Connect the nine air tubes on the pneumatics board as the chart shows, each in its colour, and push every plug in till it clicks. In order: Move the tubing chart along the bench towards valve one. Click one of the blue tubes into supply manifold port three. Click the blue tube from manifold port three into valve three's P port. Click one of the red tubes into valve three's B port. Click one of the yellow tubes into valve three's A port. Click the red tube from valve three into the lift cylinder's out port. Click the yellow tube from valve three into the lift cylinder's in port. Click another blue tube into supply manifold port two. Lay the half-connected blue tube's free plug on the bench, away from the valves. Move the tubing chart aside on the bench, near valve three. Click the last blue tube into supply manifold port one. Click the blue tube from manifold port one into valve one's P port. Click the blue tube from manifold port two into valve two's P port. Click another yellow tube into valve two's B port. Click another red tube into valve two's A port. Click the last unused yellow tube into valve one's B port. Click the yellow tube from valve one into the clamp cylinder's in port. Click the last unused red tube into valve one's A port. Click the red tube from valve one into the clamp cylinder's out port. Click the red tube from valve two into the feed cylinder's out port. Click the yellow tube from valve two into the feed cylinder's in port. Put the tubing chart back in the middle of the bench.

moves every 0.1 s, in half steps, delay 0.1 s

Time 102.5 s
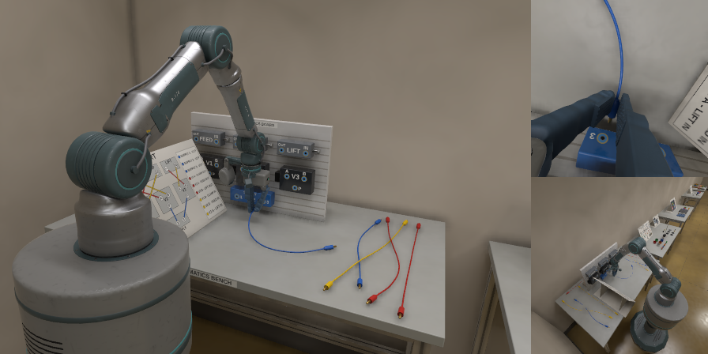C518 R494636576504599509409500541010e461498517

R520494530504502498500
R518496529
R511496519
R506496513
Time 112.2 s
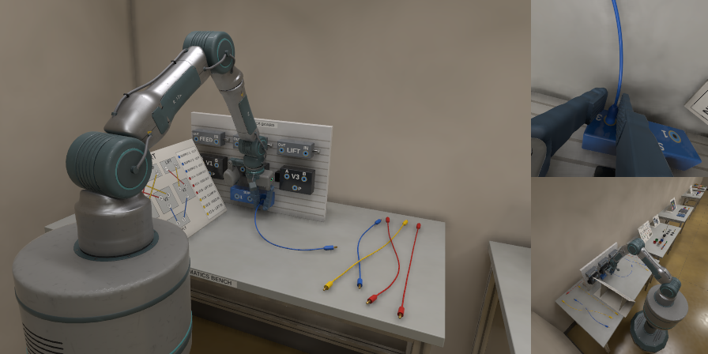C518 R499636586510597523409500541021e462500518

R506418455498514505500
R528422438496520511500
R549434425497526515500
R565446416498530517500
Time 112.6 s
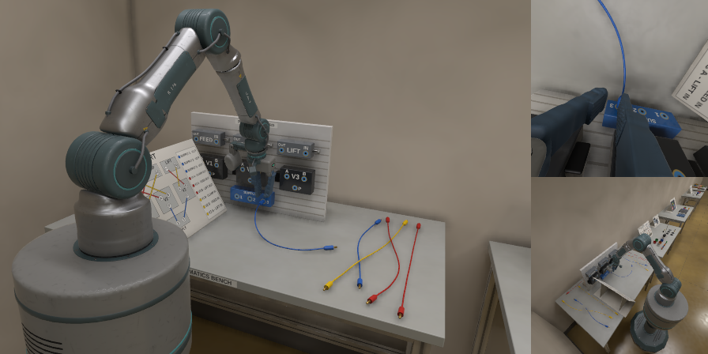C518 R501620577509597522413497549021e461488508

R569456416499530517500
R572466416499532516500
R573472416500532516500
R576476417501532516500
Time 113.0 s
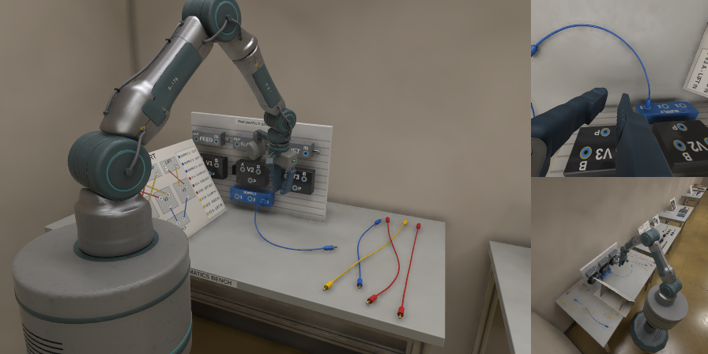C518 R518610556500598521430486570021e470482492

R578480419502530515500
R579488419503530512500
R580494419504530512500
R579500420504530512500
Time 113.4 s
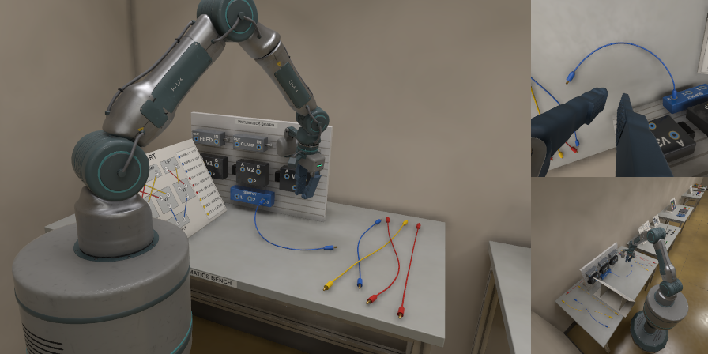C518 R536607539494597524450476583021e480483482

R578508426506530510500
R569526441505526509500
R553540458503522508500
R527544484503514503500
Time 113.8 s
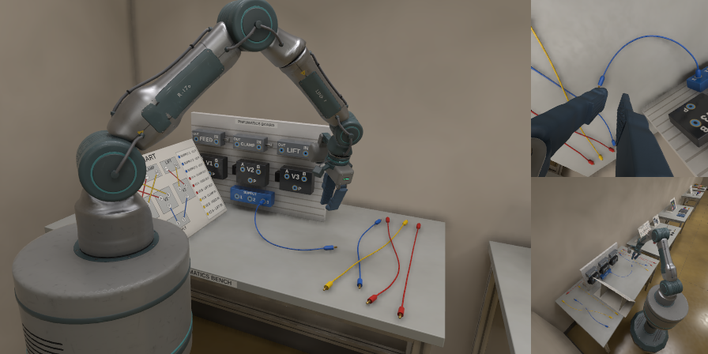C518 R552611524491595530471469591021e492490475

R506538502
R496522507501502498500
hold
hold
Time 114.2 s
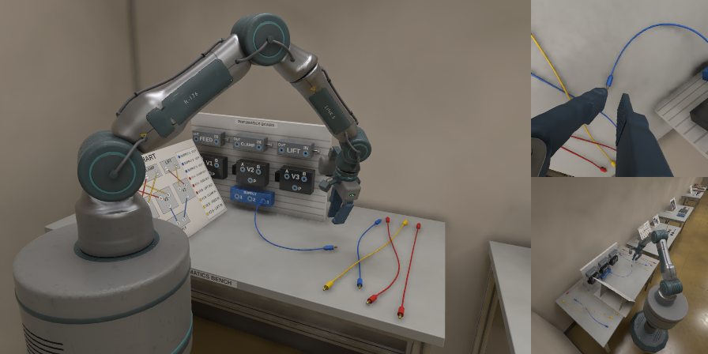C518 R554618524492595531476468591021e494494476

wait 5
R496496499
hold
hold
hold
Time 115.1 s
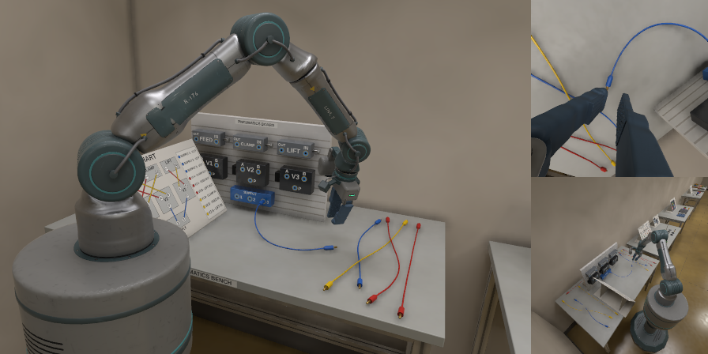C518 R554618524492595531475468591021e494494476

R494518500
R489542501500502500500
R487564503
R484574504500504500500
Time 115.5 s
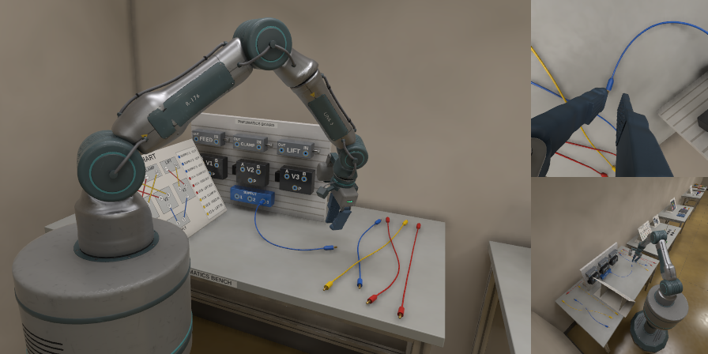C518 R553626524492595531476468592021e497498478

R483576504
R485568504500502500500
R490548508
R494530509
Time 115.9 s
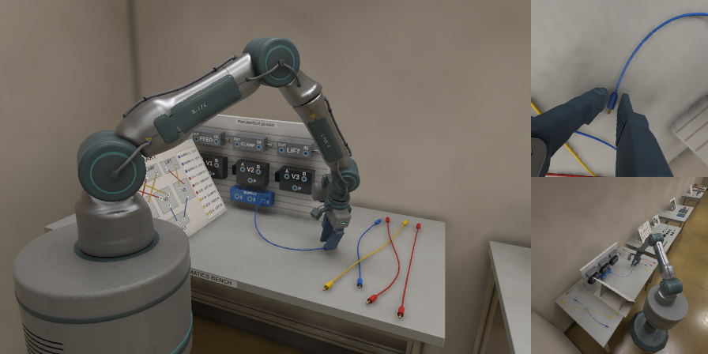C518 R551642526492595531478468592021e501507481

R494516507
R497508503
R498504501
R498504500
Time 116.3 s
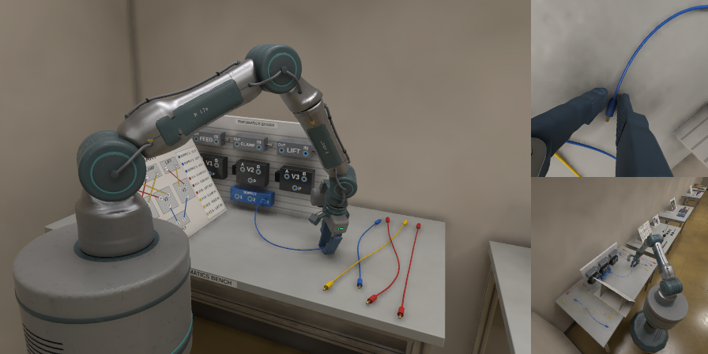C518 R550645527492595531478468592021e502509482

R499504498
R499504498
hold
R498504500500502500488
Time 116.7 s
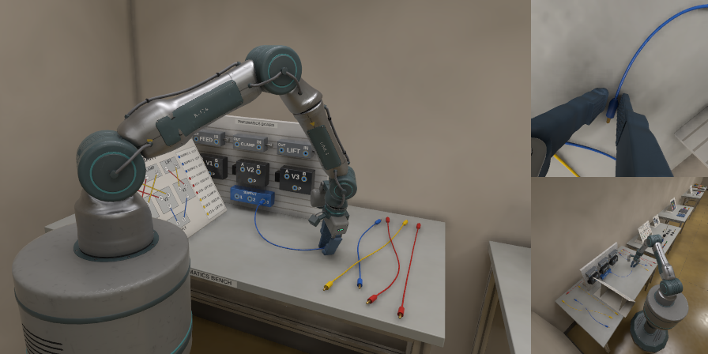C518 R550645527493595531478468592020e502509482

hold
R496504499502500500500
hold
hold
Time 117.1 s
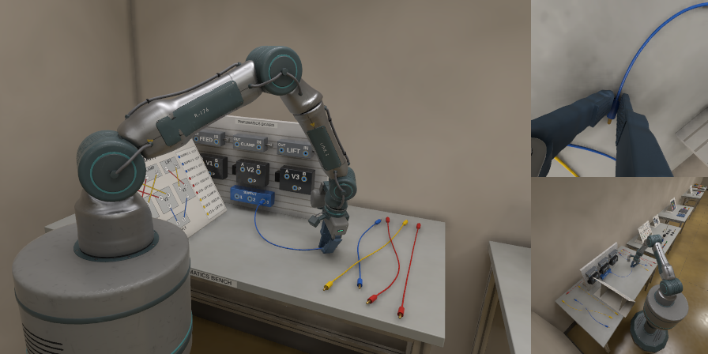C518 R550646527493595532478468592011e502509482

hold
R496476499
R494450501498496500500
R483430511495486497500
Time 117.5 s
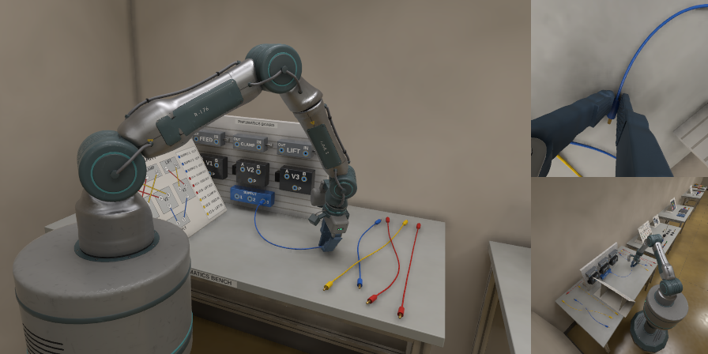C518 R550641527492595531477468592011e501506482

R470426522493474494500
R457428534490464493500
R447434543488460492500
R444442550489458491500
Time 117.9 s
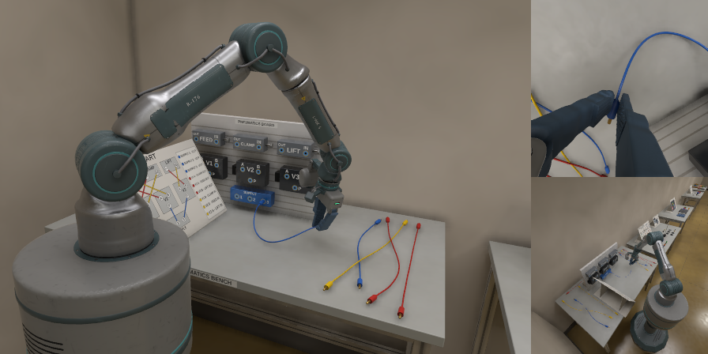C518 R542626534492597522454476585011e490495486

R443450553489456490500
R445456557491456487500
R445462562493456487500
R446468565492458485500
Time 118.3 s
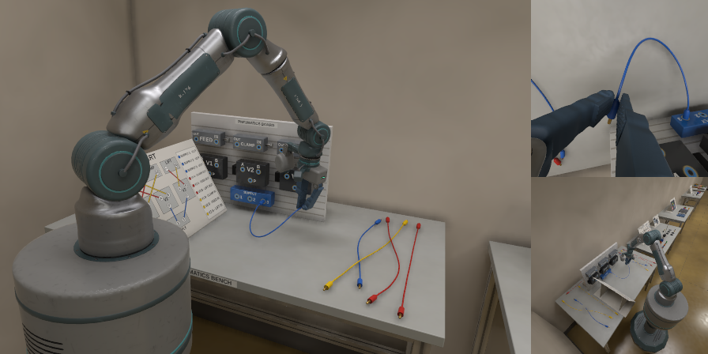C518 R530617547495599513426488566011e479489493

R452476569495460483500
R463488570499464486500
R478502565499470488500
R496514553501482493500
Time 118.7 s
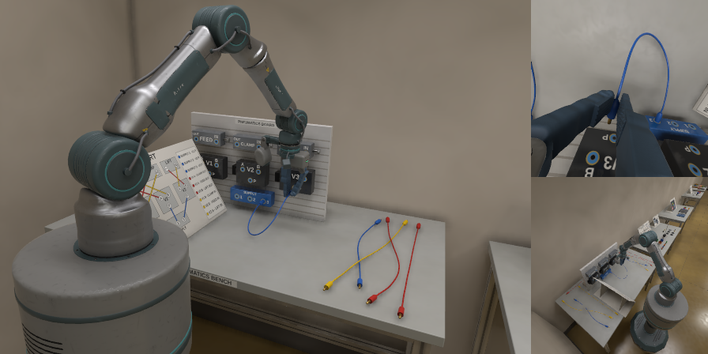C518 R522615562503600509410499544011e472489501

R508516538501492497500
R507510519
hold
hold
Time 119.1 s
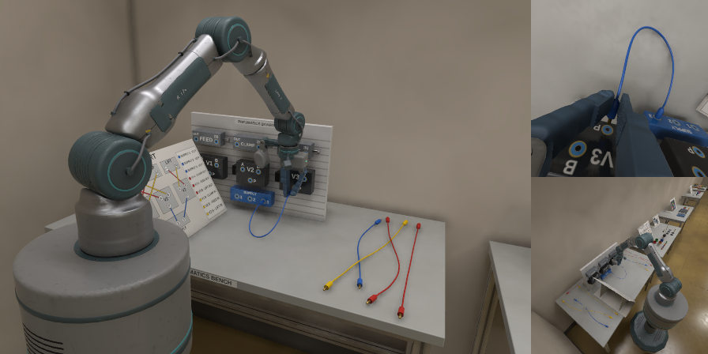C518 R524617567504599510409500541011e473493505

hold
hold
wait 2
R500498504
R502498510
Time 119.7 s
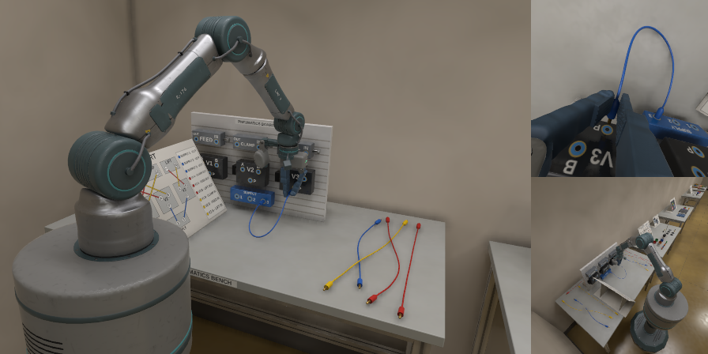C518 R524617567504599510409500541011e473494505

R503498512
R505496511501498497500
R503496507
R501498506
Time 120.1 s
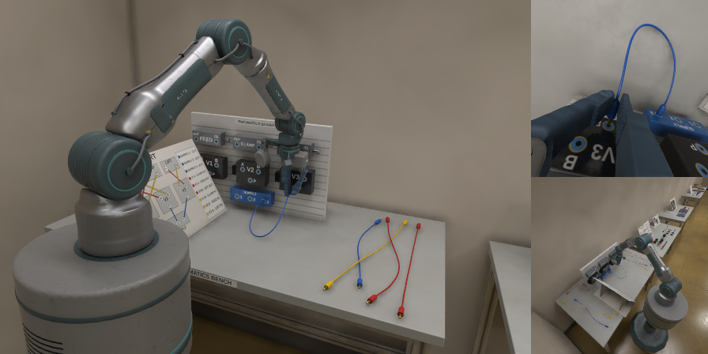C518 R525617570505599510408500540011e473495506

R500498504
R500498504
hold
hold
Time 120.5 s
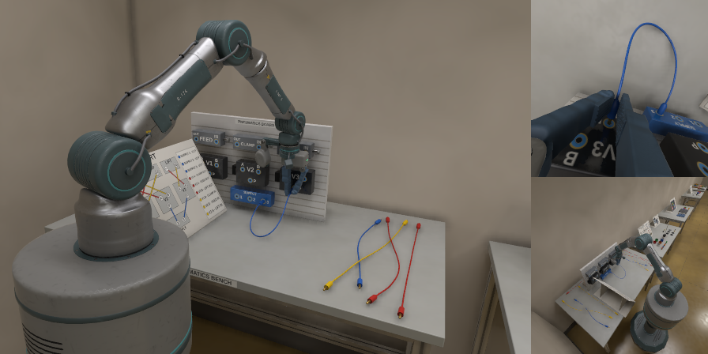C518 R525617570505599510409500540011e473496507

R494498492
R489498481
R491498480
hold
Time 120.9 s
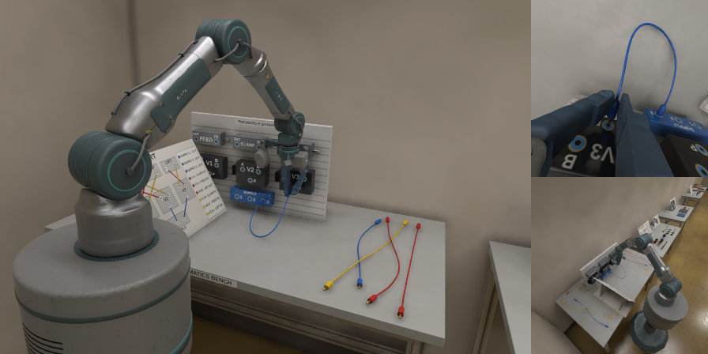C518 R524618568505599510408501540011e473494505

R497496497
hold
hold
hold
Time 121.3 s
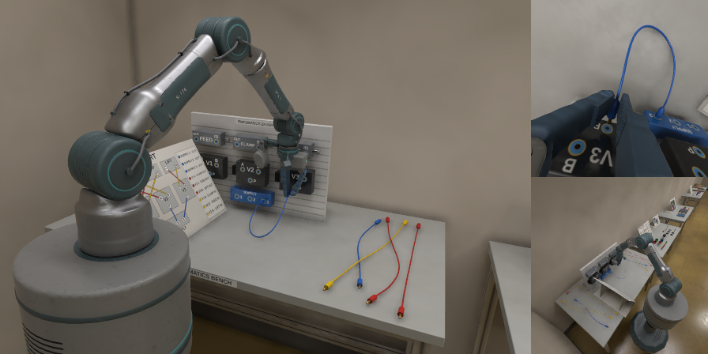C518 R524617568505599510408501540011e472493505

hold
R501496502500502500500
R502494505
R501496508
R501496508
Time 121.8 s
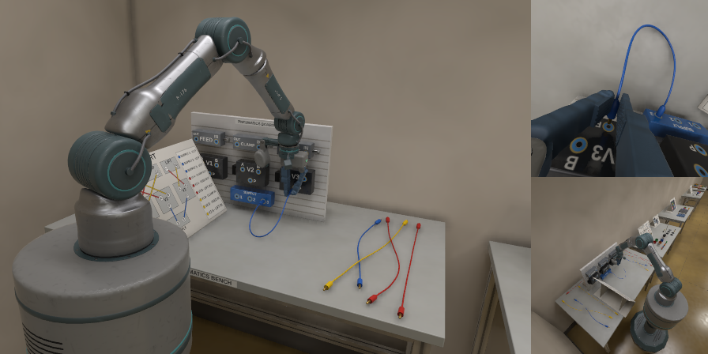C518 R525617569505599510409500541011e473494506

R501496508
R501496506
R500498504
R500498504
